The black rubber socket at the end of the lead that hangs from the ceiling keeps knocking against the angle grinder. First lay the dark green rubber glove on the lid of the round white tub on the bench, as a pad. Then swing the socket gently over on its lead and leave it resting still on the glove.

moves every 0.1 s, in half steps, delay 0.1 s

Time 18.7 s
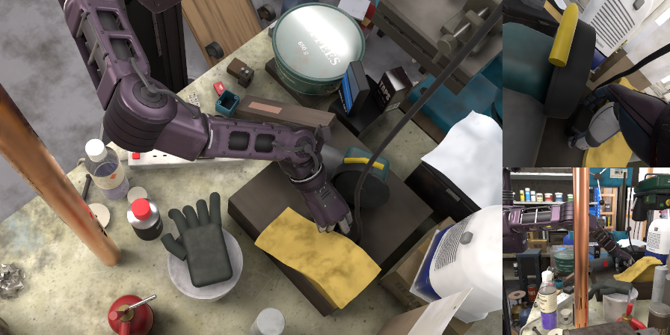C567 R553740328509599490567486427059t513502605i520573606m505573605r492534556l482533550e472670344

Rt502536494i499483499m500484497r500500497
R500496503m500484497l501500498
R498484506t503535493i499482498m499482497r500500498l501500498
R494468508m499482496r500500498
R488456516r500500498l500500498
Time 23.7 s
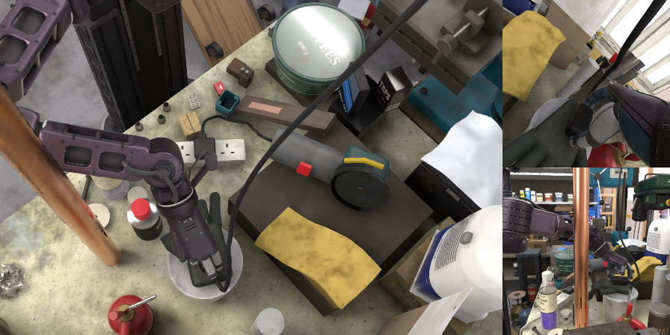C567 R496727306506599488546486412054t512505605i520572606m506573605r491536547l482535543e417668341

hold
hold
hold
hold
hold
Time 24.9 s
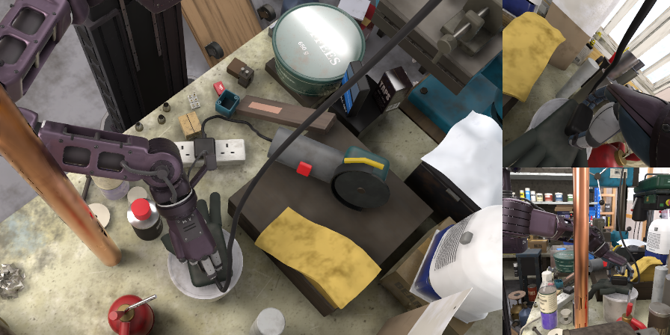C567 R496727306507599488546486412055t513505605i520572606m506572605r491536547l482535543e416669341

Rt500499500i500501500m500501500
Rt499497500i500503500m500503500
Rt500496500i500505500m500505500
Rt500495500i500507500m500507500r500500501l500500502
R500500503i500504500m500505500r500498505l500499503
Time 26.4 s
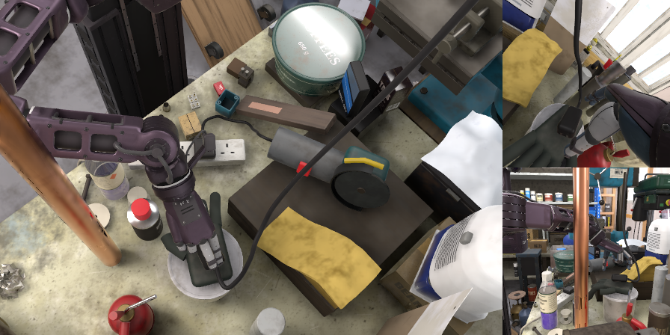C567 R494713313507599487546485412081t513492604i520587605m506587606r492534554l482534549e412664344

R487448553r500499501l500499501
R492464537m500501500
R497480520
hold
hold
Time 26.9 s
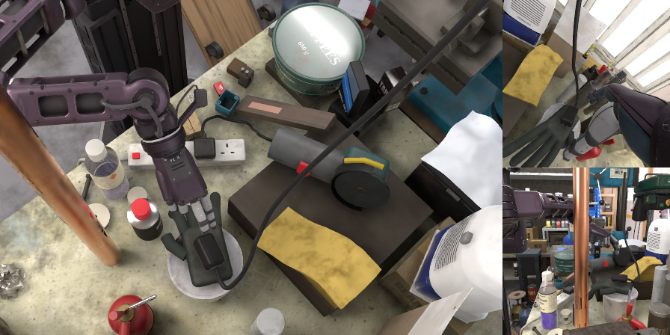C567 R491703323507599487546485412081t513490603i520589604m505590606r492533556l482533550e409661345

hold
hold
hold
hold
hold
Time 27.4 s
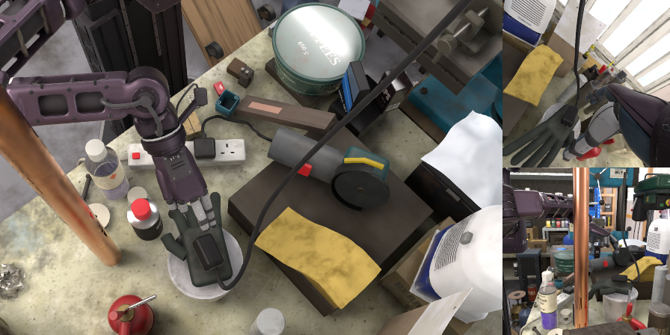C567 R491703323506599487546486412081t513490603i520589604m506590606r492533556l482533550e410661345

hold
hold
hold
hold
hold
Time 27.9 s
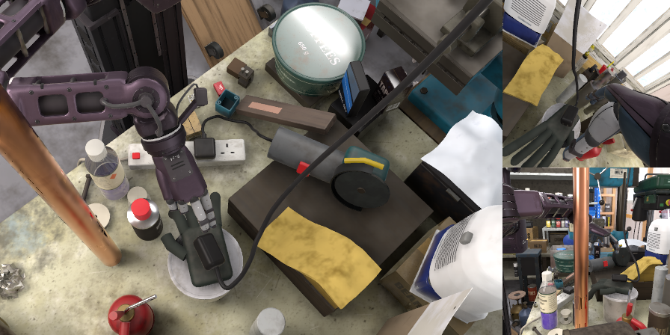C567 R491703323506599487546486412081t513490603i520589604m506590606r492533556l482533550e410661345

hold
hold
hold
hold
hold
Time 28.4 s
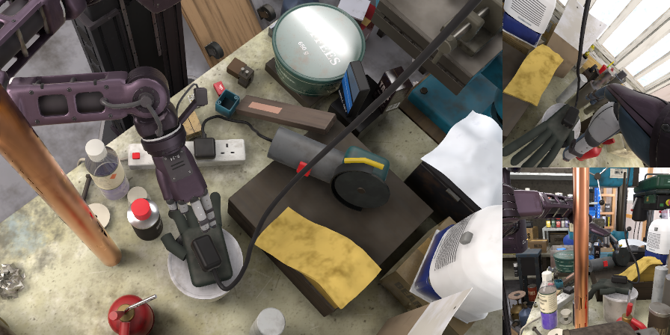C567 R491703323506599487546486412081t513490603i520589604m506590606r492533556l482533550e410661345

hold
hold
hold
hold
hold
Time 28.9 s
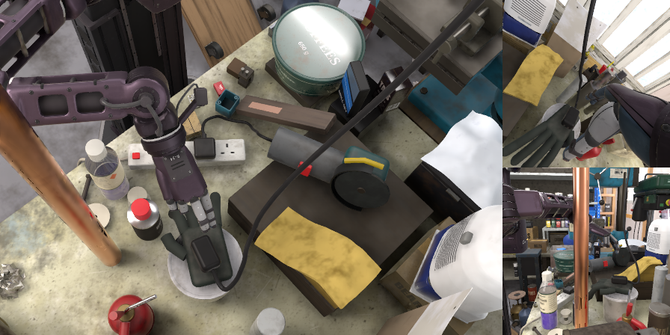C567 R491703323506599487546486412081t513490603i520589604m506590606r492533556l482533550e410661345

hold
hold
hold
hold
hold
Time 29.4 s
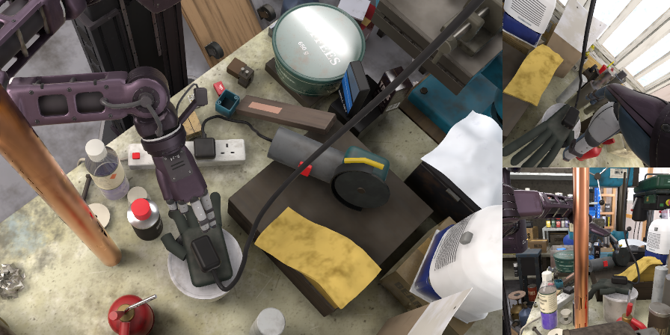C567 R491703323506599487546486412081t513490603i520589604m506590606r492533556l482533550e410661345

hold
hold
hold
hold
hold
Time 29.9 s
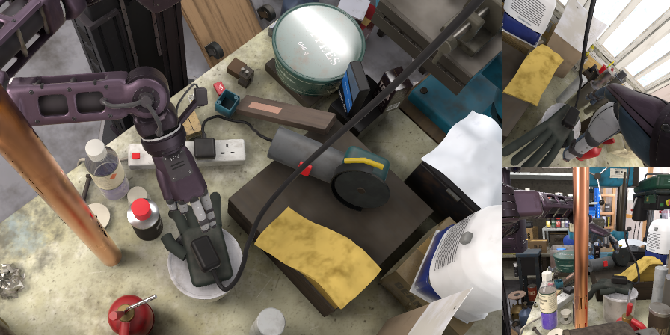C567 R491703323506599487546486412081t513490603i520589604m506590606r492533556l482533550e410661345

done
